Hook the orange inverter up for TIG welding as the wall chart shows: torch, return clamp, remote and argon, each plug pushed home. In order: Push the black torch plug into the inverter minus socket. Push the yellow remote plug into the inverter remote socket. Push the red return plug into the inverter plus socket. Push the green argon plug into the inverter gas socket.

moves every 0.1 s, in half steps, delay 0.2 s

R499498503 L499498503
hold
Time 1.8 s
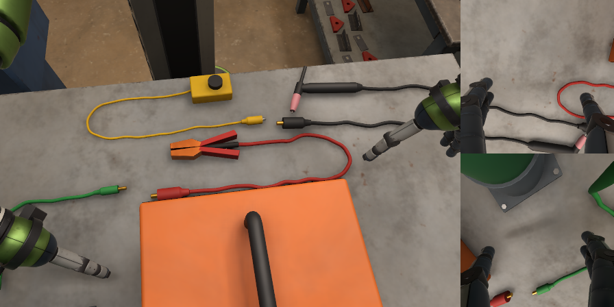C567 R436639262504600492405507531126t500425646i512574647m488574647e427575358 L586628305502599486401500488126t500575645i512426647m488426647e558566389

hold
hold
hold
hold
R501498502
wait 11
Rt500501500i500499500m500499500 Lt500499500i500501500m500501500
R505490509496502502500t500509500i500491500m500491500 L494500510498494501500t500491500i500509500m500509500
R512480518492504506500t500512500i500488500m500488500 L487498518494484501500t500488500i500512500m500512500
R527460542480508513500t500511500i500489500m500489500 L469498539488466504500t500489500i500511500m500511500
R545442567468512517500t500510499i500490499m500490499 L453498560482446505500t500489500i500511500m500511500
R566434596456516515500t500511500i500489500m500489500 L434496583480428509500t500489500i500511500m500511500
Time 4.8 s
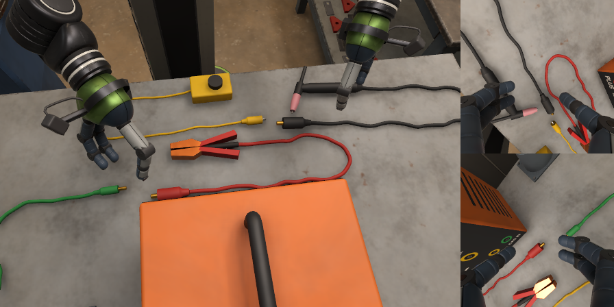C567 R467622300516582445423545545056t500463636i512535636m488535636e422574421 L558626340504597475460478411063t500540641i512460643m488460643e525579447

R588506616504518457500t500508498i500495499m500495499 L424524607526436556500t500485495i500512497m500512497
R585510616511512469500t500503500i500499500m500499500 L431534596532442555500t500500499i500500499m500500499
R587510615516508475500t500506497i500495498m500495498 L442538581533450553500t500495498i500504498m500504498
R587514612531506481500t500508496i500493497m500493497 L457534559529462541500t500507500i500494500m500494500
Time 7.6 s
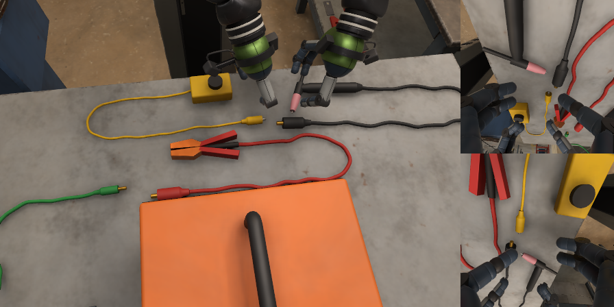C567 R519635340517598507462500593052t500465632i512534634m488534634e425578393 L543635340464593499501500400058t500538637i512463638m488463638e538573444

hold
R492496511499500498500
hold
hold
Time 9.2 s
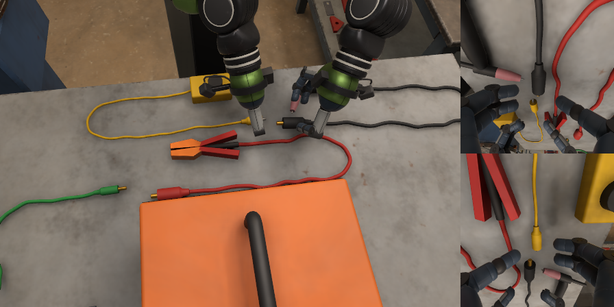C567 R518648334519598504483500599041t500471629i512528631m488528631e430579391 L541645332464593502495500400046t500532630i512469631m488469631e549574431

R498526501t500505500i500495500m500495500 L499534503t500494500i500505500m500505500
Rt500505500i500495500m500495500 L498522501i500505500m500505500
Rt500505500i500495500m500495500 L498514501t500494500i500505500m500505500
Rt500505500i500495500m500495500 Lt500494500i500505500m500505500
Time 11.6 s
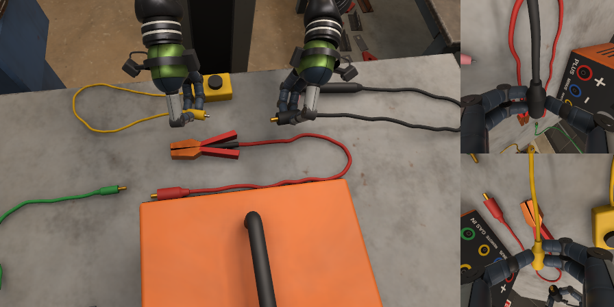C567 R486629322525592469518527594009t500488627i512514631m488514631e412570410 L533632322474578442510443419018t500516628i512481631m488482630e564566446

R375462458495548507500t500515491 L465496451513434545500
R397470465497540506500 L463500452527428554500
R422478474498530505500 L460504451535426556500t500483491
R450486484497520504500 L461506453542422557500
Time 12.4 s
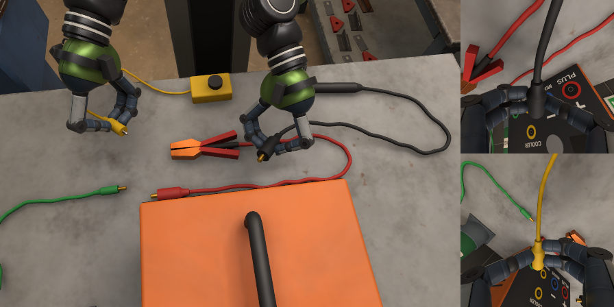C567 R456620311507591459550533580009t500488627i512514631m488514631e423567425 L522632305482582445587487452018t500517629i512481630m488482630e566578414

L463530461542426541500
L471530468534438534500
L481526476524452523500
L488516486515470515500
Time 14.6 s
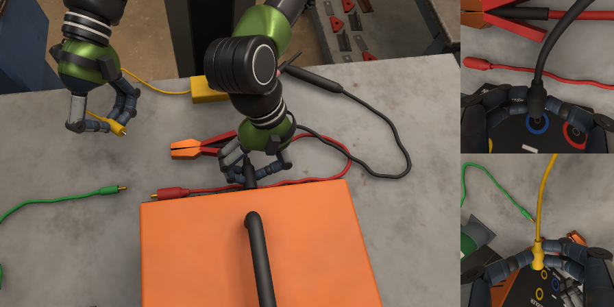C567 R456620311506591458551533580009t500488628i512513631m488514631e423567425 L514640295480590461597524506018t500517629i512481630m488482630e550580390

L505498479
L503498485
Rt500513494m500483488 L502498487
L502498492
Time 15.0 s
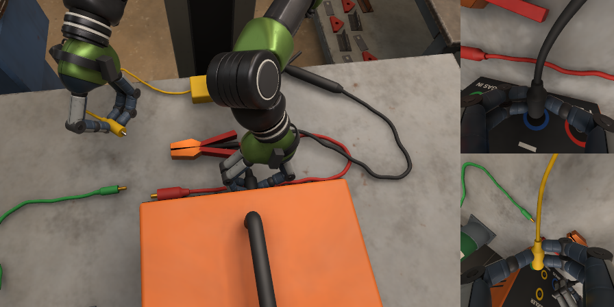C567 R456620311506591458551533580009t500488628i512513631m488514631e423567425 L515641291480590461597524507018t500517629i512481630m488482630e549579387

hold
hold
hold
L500498491
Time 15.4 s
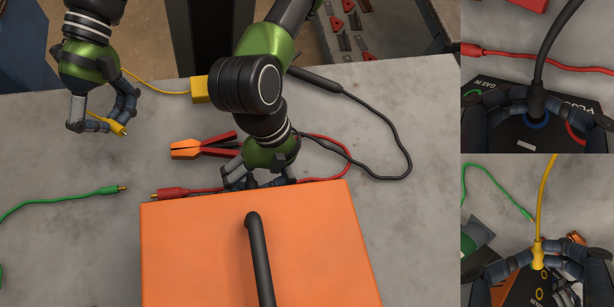C567 R456620311506591458551533580009t500487628i512513631m488514631e423567425 L515641289480590461597524507018t500517629i512481630m488482630e548579386

L501498486
L503498480
L502498478
L502496474t500483491i500517490
L503496471
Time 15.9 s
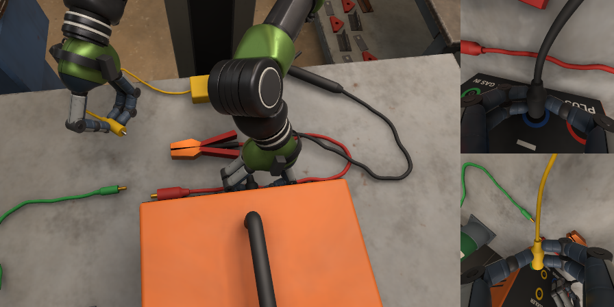C567 R456620311506591458551533580009t500487628i512513631m488514631e423567425 L516641288480590461597524507018t500517629i512481630m488482630e548579385

hold
hold
L501496488t500481487i500515493m500514493
L499496498
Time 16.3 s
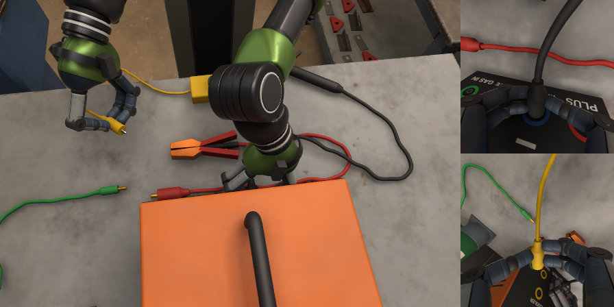C567 R456620312506591458551533580009t500487628i512513631m488514631e423567425 L516641286481590462597524507018t500517629i512482630m488482630e547579383

L498496505
Ri500483487 L499496510
L499496510
L499496510
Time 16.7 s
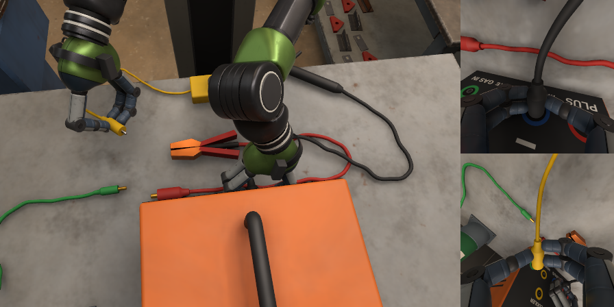C567 R456620311506591458551533580009t500487628i512513631m488514631e423567425 L516641287480590461597524507018t500517629i512481630m488482630e548579384

hold
hold
hold
hold
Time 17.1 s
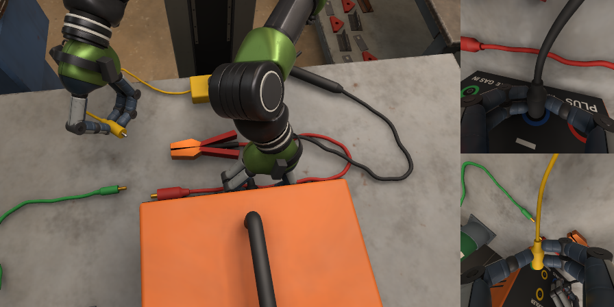C567 R456620311506591459551533580009t500487628i512513631m488514631e423567425 L516641287480590461597524507018t500517629i512481630m488482630e548579385

L498498505t500490494i500508496m500508496
Lt500501500i500501500m500501500
L498496505t500502500i500499500m500499500
L500492509t500502500i500497500m500497500
L503482514t500502500i500496500m500495500
L507472521499502498500t500507500i500492500m500492500
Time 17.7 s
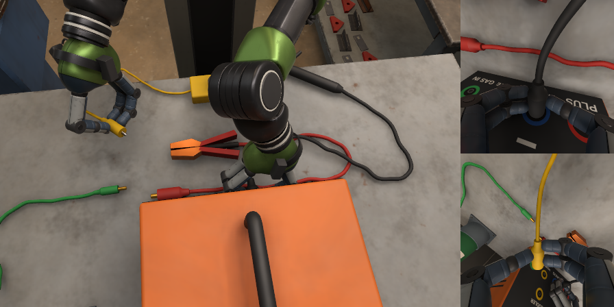C567 R456620311506591458551533580009t500487628i512513631m488514631e423567425 L515640287480590461597524507022t500520629i512480631m488482630e548579385

L516460539495516491500t500518504i500485505m500485505
Rt500513494i500483486m500483487 L527452563492536481500t500516506i500486506m500486506
L541454589491562471500t500511505
L553462608491582462500i500496502
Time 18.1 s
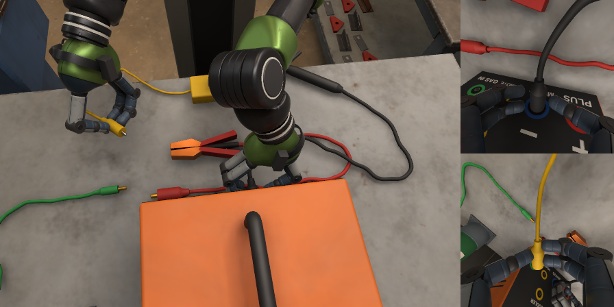C567 R456620311506591458551533580009t500487628i512513631m488514631e423567425 L517636291481590461598522503043t500531632i512470633m488471633e550580391

L565476622493594458500m500498501
L571486628497600456500
L576498632500602454500
L576506634507602453500
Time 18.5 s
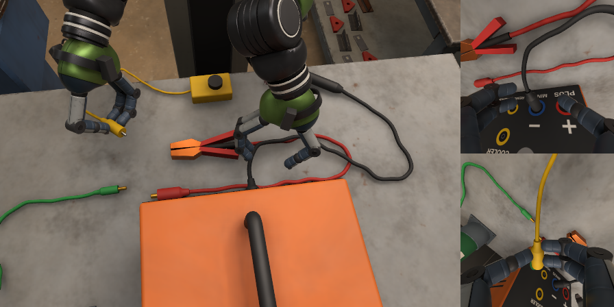C567 R456620311506591458551533580010t500487629i512513630m488514630e423567425 L525630308482592465591502460057t500538635i512464637m488464637e562578412

L577514635510600451500
L576520636515598449500
L573530636522596447500
L570536630526592447500
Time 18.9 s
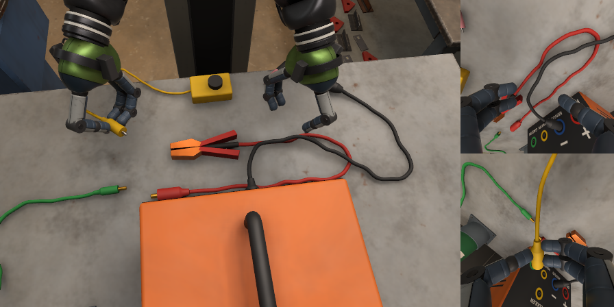C567 R456620311506591458551533580010t500487629i512513630m488514630e423567425 L537631330491597477553486417057t500538635i512464637m488464637e574570435

L562542619528584451500
L554544605526574456500
L541540580520556469500
L529530555514540479500
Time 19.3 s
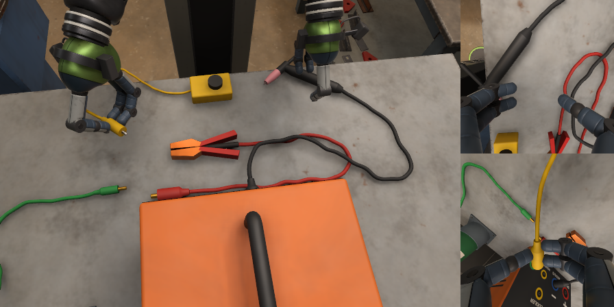C567 R456620311506591458551533580010t500487629i512513630m488514630e423567425 L549637351511599491502491400057t500538635i512464637m488464637e580561448

L516518530508522489500
hold
hold
hold
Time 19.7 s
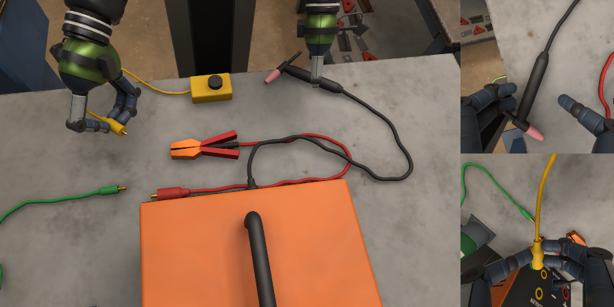C567 R456620311506591458551533580010t500487629i512513630m488514630e423567425 L554642360522597495479499402057t500538635i512464637m488464637e581557452

hold
hold
hold
L499500498
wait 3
L502524504t500491494i500508494m500508494
L504548507500502500500t500488494i500512494m500512494
L506562506t500488495i500511495
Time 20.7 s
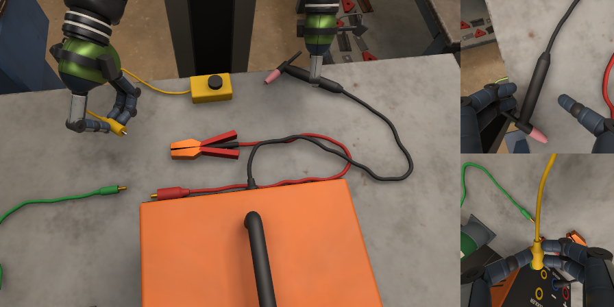C567 R456620311506591458551533580010t500487629i512513630m488514630e423567425 L554642360522597495478500402057t500538635i512464637m488464637e581558452

L503560505t500491498i500509498m500508498
L501544502m500506499
L501528502t500495500i500505500m500506500
Lt500495500i500505500m500505500
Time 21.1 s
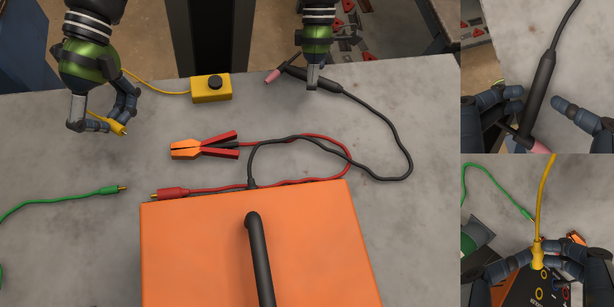C567 R456620311506591458551533580010t500487629i512513630m488514630e423567425 L554650361522597495478500402033t500525630i512475631m488475631e580559451

Lt500499499i500501499m500501499
Lt500492495i500506497m500506497
Lt500486490i500510494m500511494
Lt500484490i500511495m500513494
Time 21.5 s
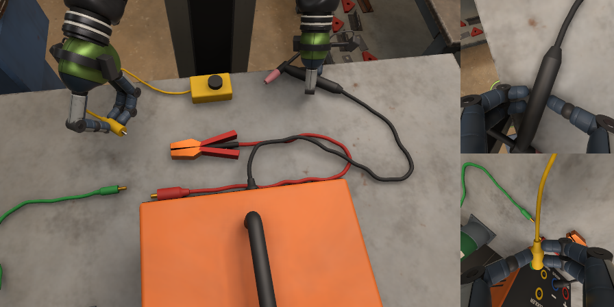C567 R456620311506591458551533580010t500487629i512513630m488514630e423567425 L555653361522597495478500403024t500521629i512481630m488479631e579560450

L500498496500498500500t500486493i500510496m500515494
L503496485500492500500t500488495
L505492468500482500500t500489495i500509496m500514494
L509490445500470500500t500489495i500508497m500513494
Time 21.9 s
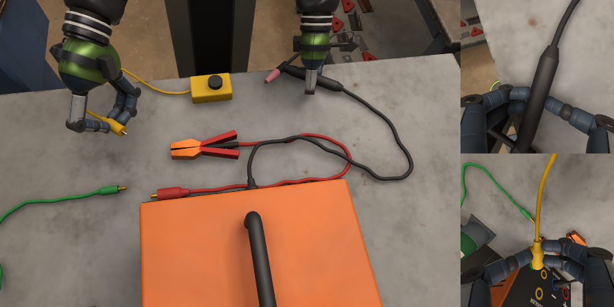C567 R456620311506591458551533580010t500487629i512513630m488514630e423567425 L555654361522597495478500402018t500517626i512484629m488480630e578560450

L512492430500460500500t500490495i500507497m500511494
L511496428500460500500t500491496i500506497m500511495
L511502440500466500500t500492496i500505497m500510495
L507502462t500493497i500505498
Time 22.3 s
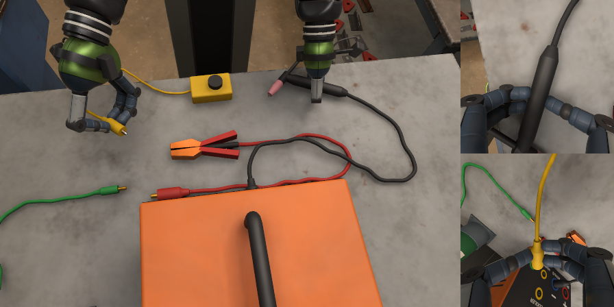C567 R456620311506591458551533580010t500487629i512513630m488514630e423567425 L556653352522597499494500400018t500518628i512484629m488480630e570566444

L506502481i500504498m500509496
Lt500493497
Lt500493497
Lm500508496
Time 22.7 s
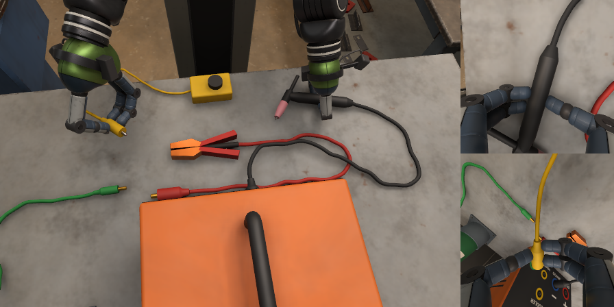C567 R456620311506591458551533580010t500487629i512513630m488514630e423567425 L557653346522597502506500400019t500518628i512484629m488480631e567569440

Lt500494497
Lt500497498i500502499m500504498
L501498497t500499500i500501500m500501500
L500496496t500501500i500498500m500499500
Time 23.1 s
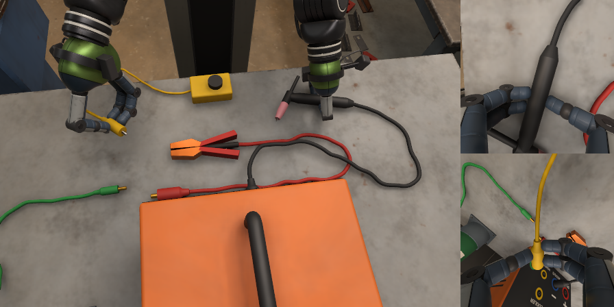C567 R456620311506591458551533580010t500487629i512513630m488514630e423567425 L557653346523597501506500400019t500519628i512484629m488480631e567569440

L498494496t500502500i500497500m500497500
L497486499t500504500i500496500m500496500
L495478503t500508500i500491501m500492500
L483460502496500505500t500516506i500483507m500485506
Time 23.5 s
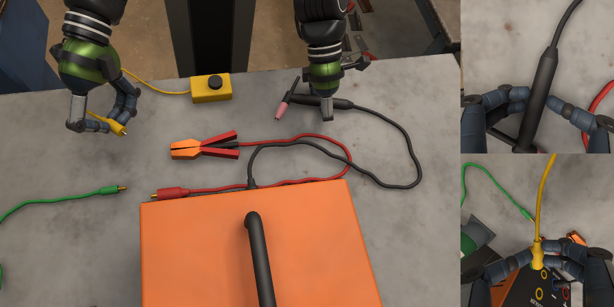C567 R456620311506591458551533580010t500487629i512513630m488514630e423567425 L557652346523597501506500400025t500521629i512482629m488477631e567569440

L467440497488502511500t500522516i500480516m500480515
L441426484477506521500t500521515i500476515m500482513
L414422467467510531500
L391432450462512539500t500509503i500490503m500492503
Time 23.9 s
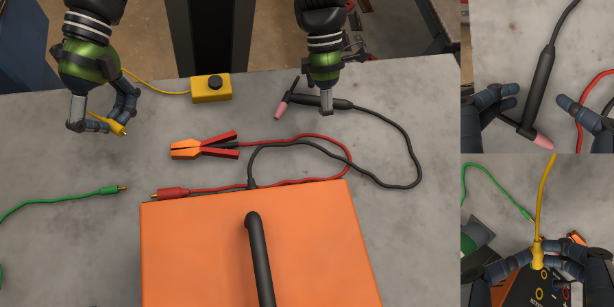C567 R456620311506591458551533580010t500487629i512513630m488514630e423567425 L553644345518598496505495400067t500543642i512460643m488457644e571567442

L376444435464514542500i500496501
L368460428472514540500m500497501
L365470423479512536500
L363478419487508530500
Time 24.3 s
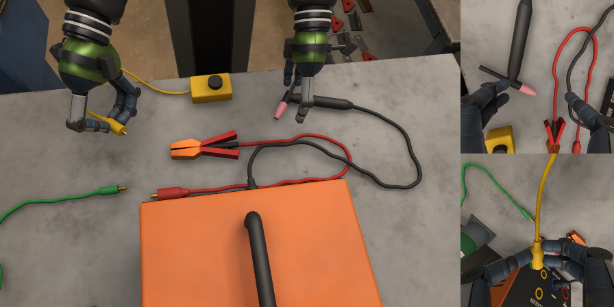C567 R456620311506591458551533580010t500487629i512513630m488514630e423567425 L534634335496597476501476403084t500551645i512450646m488449646e578567439

L364486416494502526500
L363492415503496523500
L364498412514488522500
L366506411524484523500
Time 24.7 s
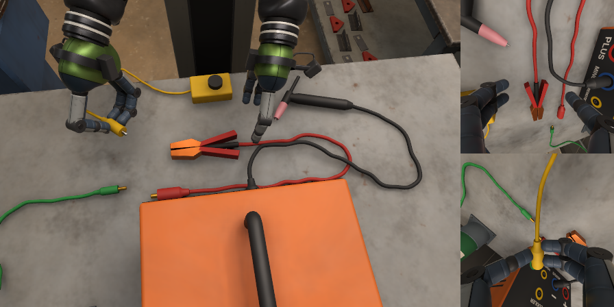C567 R456620311506591458551533580010t500487629i512513630m488514630e423567425 L515632323482594471503471404085t500552645i512450646m488449646e576572428

L368512407531480524500
L376518412533482523500
L387522417531486520500
L409524433525492514500
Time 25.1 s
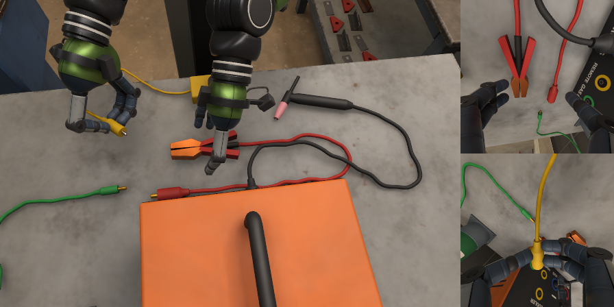C567 R456620311506591458551533580010t500487629i512513630m488514630e423567425 L490634307471594482516487402085t500552645i512450646m488450646e557580401

L435520451517496507500
L460512472509498504500
Rt500513495i500482486
hold
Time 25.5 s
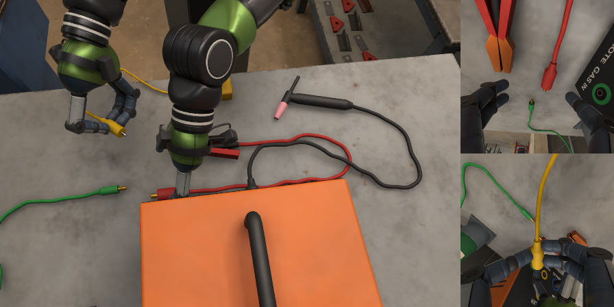C567 R456620311506591458551533580010t500487629i512513630m488514630e423567425 L477638298466594493520499402085t500552645i512450646m488450646e546579387

hold
Rt500515493
hold
hold
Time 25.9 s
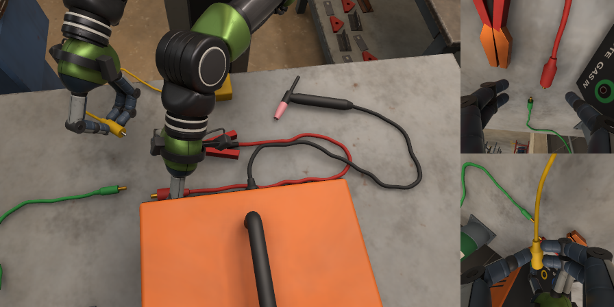C567 R456620311506591458551533580011t500485630i512513630m488513630e423567425 L476638297465593493520500402085t500552645i512450646m488450646e545579386

hold
hold
L502498504
hold
hold
Rt500516491i500483486m500484489
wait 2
L504526495500502500500t500494500i500506500m500505500
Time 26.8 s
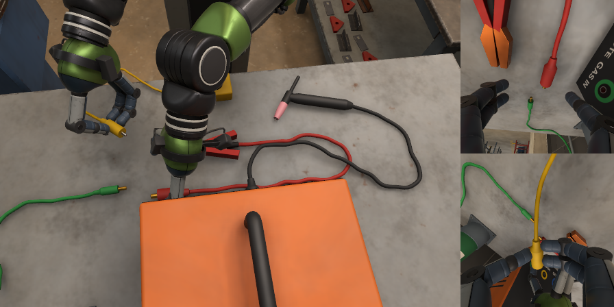C567 R456620311506591458551533580011t500485630i512513630m488513630e423567425 L476638297465593493520500402085t500552645i512450646m488450646e545579386

L506552490
L508568489t500494500i500506500m500505500
L504564495500502500500t500494496i500505496m500505497
L503550501t500494493i500506493m500505496
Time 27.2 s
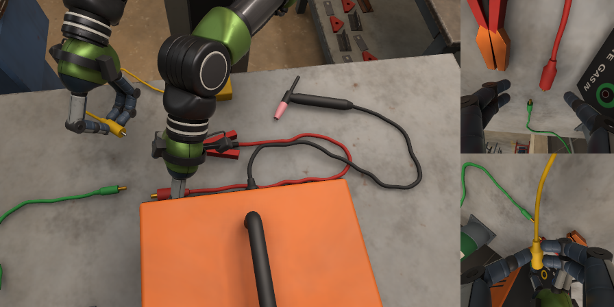C567 R456620311506591458551533580011t500486630i512513630m488513630e423567425 L477642296465593493519500402076t500547645i512454646m488453646e544579385

L500534504t500495493i500505493m500506493
L500522504t500495493i500505493m500505493
L500514504t500495493i500504493m500505493
L502512504t500495493i500504493m500505493
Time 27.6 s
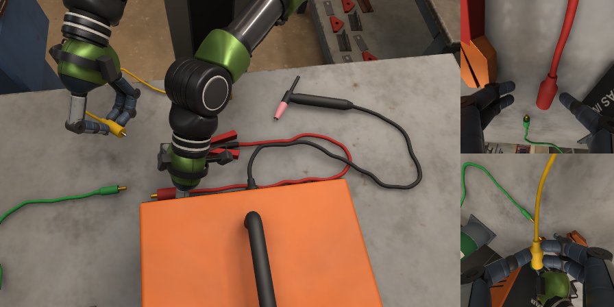C567 R456620311506591458551533580011t500486630i512513630m488513630e423567425 L477650296465594494518500402062t500540639i512462640m488460641e544578384

L501510502t500495494i500504494m500505493
Lt500495496i500504497m500505495
L501506502t500495498i500504498m500504497
Lt500501501i500505500m500504499
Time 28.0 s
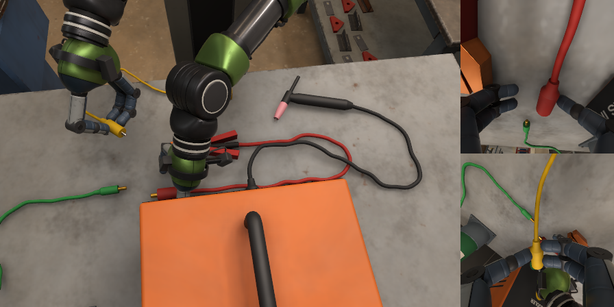C567 R456620311506591458551533580011t500486630i512513630m488513630e423567425 L477653296465594494518500402049t500534631i512468631m488467632e543578383

Li500505500m500505500
Lt500503501i500505500m500505500
Li500505500m500505500
Li500505500m500505500
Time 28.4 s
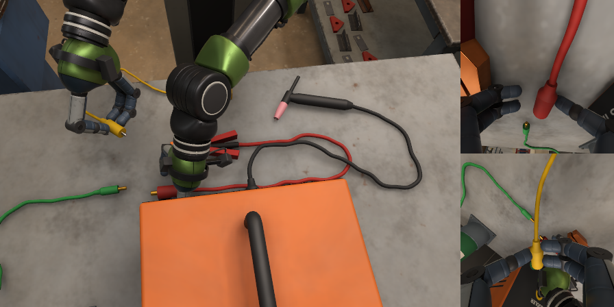C567 R456620311506591458551533580011t500486630i512513630m488513630e423567425 L477653296465594494519500402043t500533631i512473631m488472631e543578383

Li500505500m500505500
Li500505500m500505500
Li500505500m500505500
Li500505500m500505500
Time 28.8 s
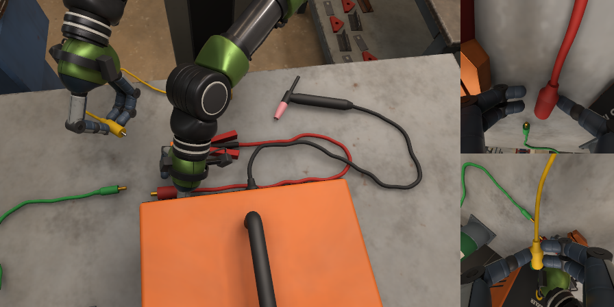C567 R456620311506591458551533580011t500486630i512513630m488513630e423567425 L477653296465594493519500402039t500534631i512479630m488478631e543578383

Rt500516490i500483487m500485490 Li500505500m500505500
Li500505500m500505500
Li500505500m500505500
Li500505500m500505500
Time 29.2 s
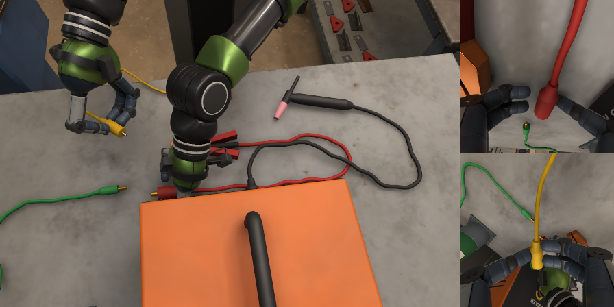C567 R456620311506591458551533580010t500486630i512513630m488513630e423567425 L477653296465594493519500402033t500534631i512484630m488483631e543578383

Li500505500m500505500
Li500505500m500505500
Li500505500m500505500
Li500505500m500505500
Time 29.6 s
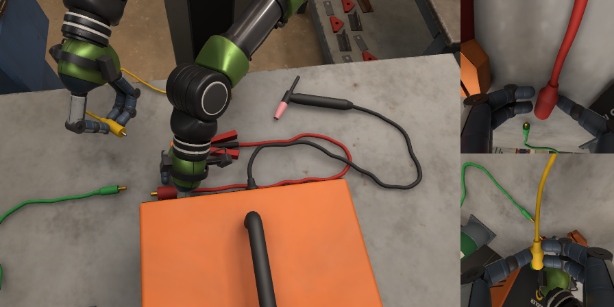C567 R456620311506591458551533580010t500486629i512513630m488514630e423567425 L477653296465594493518500402028t500534631i512490630m488489631e543578383

Lt500499500i500499500m500501500
Lt500493497i500503498m500504498
Lt500485493i500507495m500508494
Lt500478488i500513491m500513490
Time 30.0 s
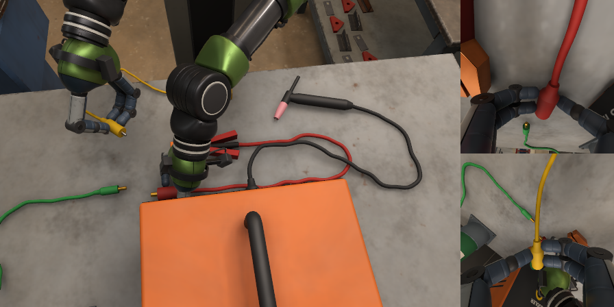C567 R456620311506591458551533580010t500486629i512513630m488514630e423567425 L477653296465594493518500402024t500534631i512493630m488493631e543578383

Li500513491m500514490
Lt500480490i500515491m500516490
Lt500482491
hold
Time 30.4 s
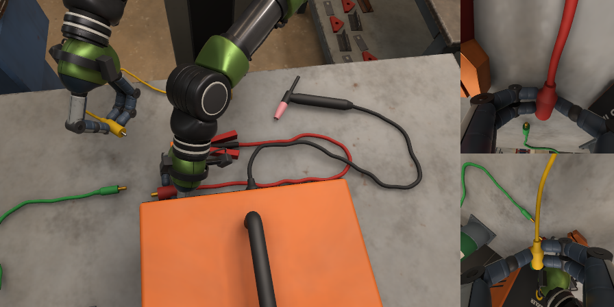C567 R456620311506591458551533580010t500486629i512513630m488514630e423567425 L477653296465594493518500402018t500529628i512494629m488493630e543578383

Lt500482492m500516489
hold
hold
L502486504
L504470507502496499500
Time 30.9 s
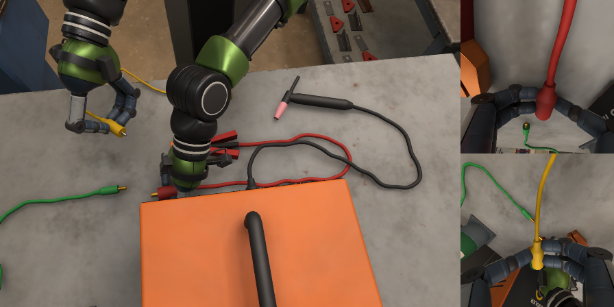C567 R456620311506591458551533580010t500486629i512513630m488514630e423567425 L477653296465594493518500402018t500529628i512494630m488493631e543578383

L510442510503486494500i500516489
L518416513508474489500
L534396516509454488500
L550388516509436491500
